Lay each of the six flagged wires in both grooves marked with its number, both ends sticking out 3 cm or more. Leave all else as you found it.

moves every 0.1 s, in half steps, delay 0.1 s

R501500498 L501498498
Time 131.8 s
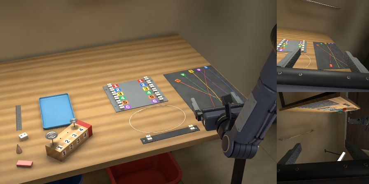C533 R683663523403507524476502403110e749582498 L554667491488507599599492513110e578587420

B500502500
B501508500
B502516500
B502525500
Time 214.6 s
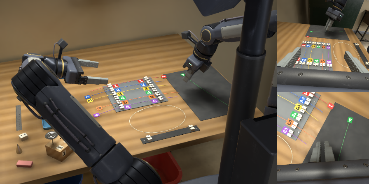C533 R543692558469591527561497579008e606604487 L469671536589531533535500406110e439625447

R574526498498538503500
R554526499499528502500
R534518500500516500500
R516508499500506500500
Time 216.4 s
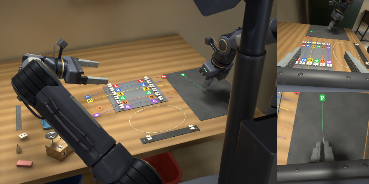C533 R562698558477591535583500555000e610602482 L469671536589531533535500406110e439625447

hold
R501498498500500500509
hold
hold
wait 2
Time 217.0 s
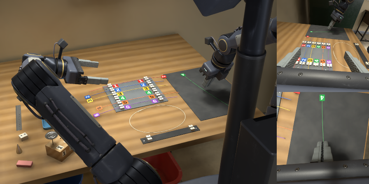C533 R562698558477591535583500555003e610602482 L469671536589531533535500406110e439625447

hold
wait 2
R501510498498500499500
R501520498497500498500
R502524501497500498500
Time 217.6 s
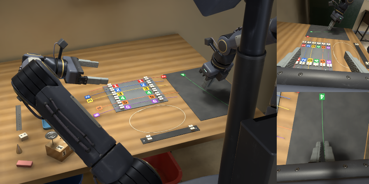C533 R562700558477591534583500555008e609602482 L469671536589531533535500406110e439625447

R502520501497500498500
R501514498
R501508498500500497500
R501504498
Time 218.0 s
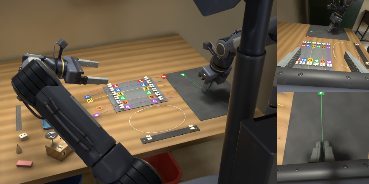C533 R562703559478592532583500555008e608603486 L469671536589531533535500406110e439625447

R501502498500500500500
hold
R501500498500500500497
hold
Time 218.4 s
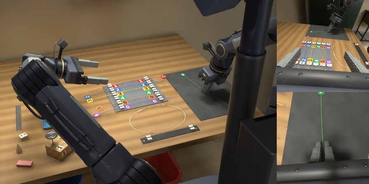C533 R562704559479592532583500555008e608603486 L469671536589531533535500406110e439625447

hold
hold
hold
hold
R501492498
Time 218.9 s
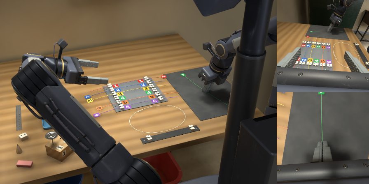C533 R562704558479592532583500555001e608603486 L469671536589531533535500406110e439625447

R501482498
R498470499500500500500
R500462500498500499500
R501460498497500498500
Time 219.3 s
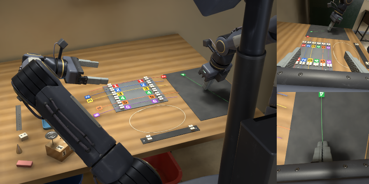C533 R562701558479593532583500555001e608603484 L469671536589531533535500406110e439625447

R501464498
R500478497
hold
hold
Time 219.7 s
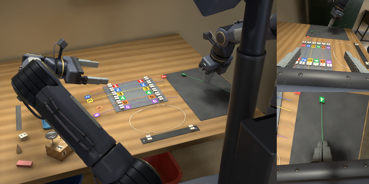C533 R562694558480593530583500555001e609601481 L469671536589531533535500406110e439625447

hold
hold
R488496496500492500500e504504508
R470494494502484501500
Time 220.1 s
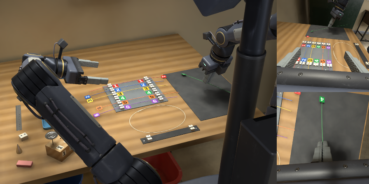C533 R562694558480593530583500555001e609601481 L469671536589531533535500406110e439625447

R446494489504472501500
R424494483506460502500
R412496480508452503500
R407496479509450504500
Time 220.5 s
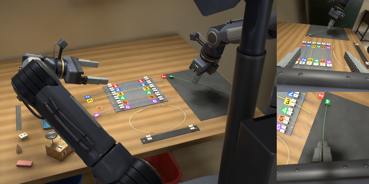C533 R548693556472592527567498574001e608603484 L469671536589531533535500406110e439625447

R407496479508450506500
R406498478508448506500
R408498477505448506500
R408498477505450506500
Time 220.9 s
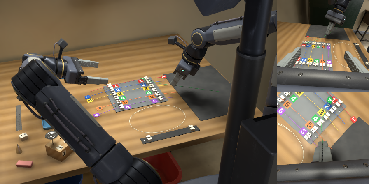C533 R528693551460590519534495594001e605606491 L469671536589531533535500406110e439625447

R410498479507450507500
R410498479506450509500
R412502480503450510500
R414506479503452507500
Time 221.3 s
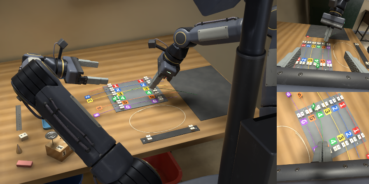C533 R508693546450587505497492600001e600613501 L469671536589531533535500406110e439625447

R429508482503460507500
R444510485503468507500
R465516490501478506500
R481516496500490503500
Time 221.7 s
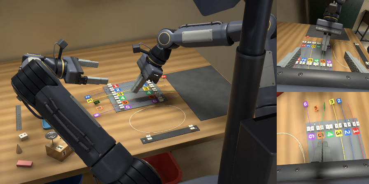C533 R493695543447584492470490595001e592623511 L468671536589531533535500406110e439625447

R492514504500496500500
R494512513
R495510518
R495506521502500501500
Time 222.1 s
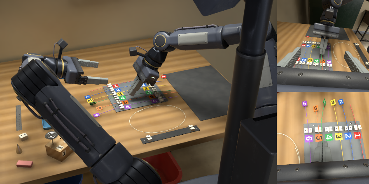C533 R491698545447584490467490594001e589627514 L468671536589531533535500406110e439625447

R496504517
R496500512
R498498506500498500500
hold
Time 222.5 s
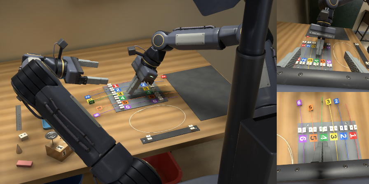C533 R490699548447584490466489594001e587629516 L468671536589531533535500406110e439625447

hold
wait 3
R503498500
hold
hold
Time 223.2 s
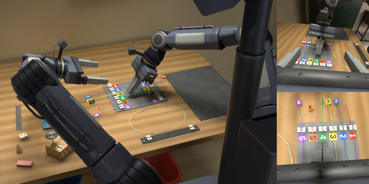C533 R490699549447584490466490593001e587630516 L468671536589531533535500406110e439625447

hold
R501486498
R501478498
R501482498
R501492498
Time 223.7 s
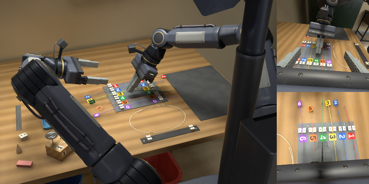C533 R490697549447584490466489593001e587629516 L468671536589531533535500406110e439625447

hold
hold
hold
hold
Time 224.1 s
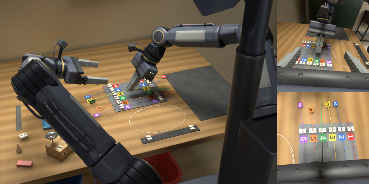C533 R490696549447584490466490593001e587628515 L468671536589531533535500406110e439625447

hold
R499520502507504480500
R498538503512508462500
R497530500509506472500
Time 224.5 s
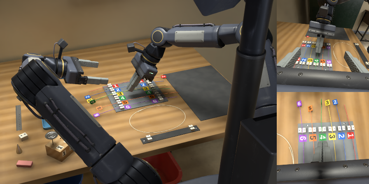C533 R490697549448585491466490593001e584628515 L469671536589531533535500406110e439625447

R502514501505502489500
R504506501
R501504498501500498500
R501504498
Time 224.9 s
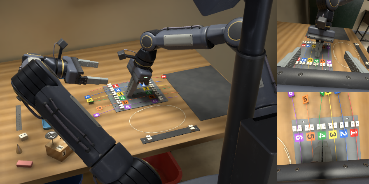C533 R490702549463593497467490594001e577627513 L468671536589531533535500406110e439625447

hold
hold
R501498498
hold
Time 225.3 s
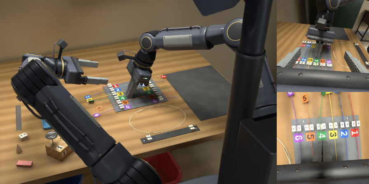C533 R489703549464593497467490594001e577627513 L468671536589531533535500406110e439625447

R501498498501502498500
R501498498502504494500
hold
R500498500
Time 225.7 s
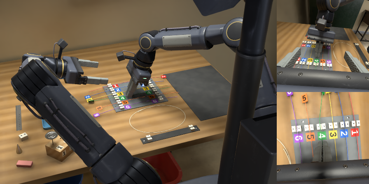C533 R489703549466594499468490594001e575627512 L468671536589531533535500406110e439625447

R502498501501500498500
hold
hold
hold
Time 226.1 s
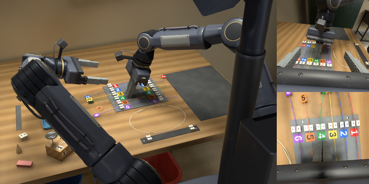C533 R489703549467594499468490594001e574626512 L468671536589531533535500406110e439625447

hold
hold
R503492500499498504500
R502486501497498508500
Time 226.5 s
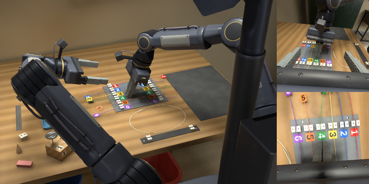C533 R489703549467594499468490594001e574626512 L468671536589531533535500406110e439625447

R502490501498498506500
R501496498
hold
hold
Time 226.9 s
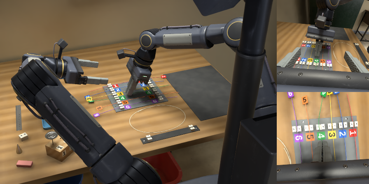C533 R489702550464593498467490594001e576627513 L468671536589531533535500406110e439625447

hold
hold
hold
R500496500499506504500
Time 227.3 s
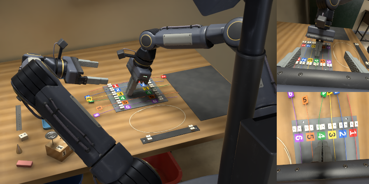C533 R489701550464593498467490594001e576627513 L468671536589531533535500406110e439625447

R500494503498510506500
hold
R500496500499502502500
R501498498
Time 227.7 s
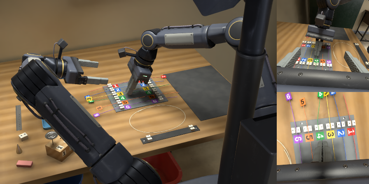C533 R489701550461592498472490595001e578626513 L468671536589531533535500406110e439625447

hold
hold
R501498498
hold
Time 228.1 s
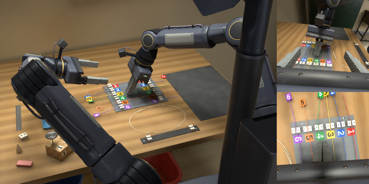C533 R489701550461592498472490596001e578626513 L468671536589531533535500406110e439625447

hold
hold
hold
R501500498500504503500
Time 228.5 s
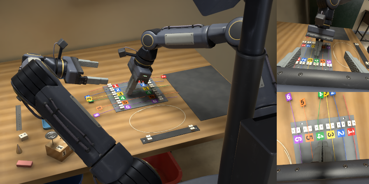C533 R489701550461592498472490596001e578626513 L468671536589531533535500406110e439625447

R501500498499506504500
R503502500499504504500
R502504501
R501506498499500502500
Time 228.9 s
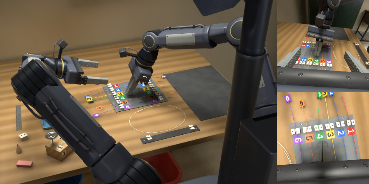C533 R489701550459591499475490596001e579626513 L468671536589531533535500406110e439625447

R501508498499498502500
R503506500500498503500
R503500500500500503500
hold
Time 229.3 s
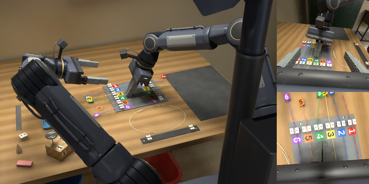C533 R489703550458591498474490596001e579627513 L468671536589531533535500406110e439625447

hold
hold
R501500498500500500515
hold
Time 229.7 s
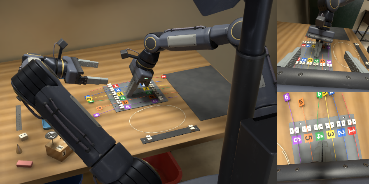C533 R489703550457590499475490596001e580627513 L468671536589531533535500406110e439625447

hold
hold
hold
hold
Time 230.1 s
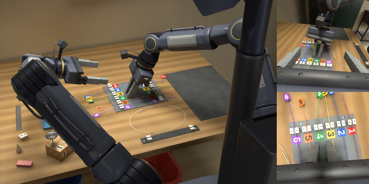C533 R489703550457590498475490596016e580627513 L468671536589531533535500406110e439625447

R501484498
R503464500500500500534
R509440501e510488492
R518422503
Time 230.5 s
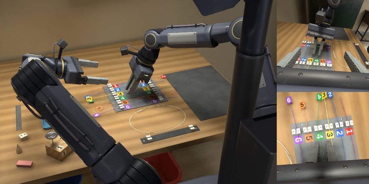C533 R489698550457590498475490596016e580626513 L468671536589531533535500406110e439625447

R530406506
R535400505
R539404508
R536414508
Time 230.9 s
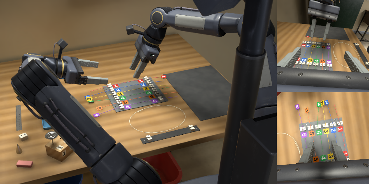C533 R496678552457590499475489596049e585620509 L468671536589531533535500406110e439625447

R530434506
R522454503
R512478501
hold
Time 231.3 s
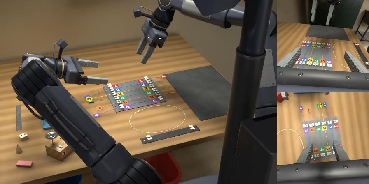C533 R501665553457590499475490596050e588616505 L468671536589531533535500406110e439625447

hold
hold
hold
hold
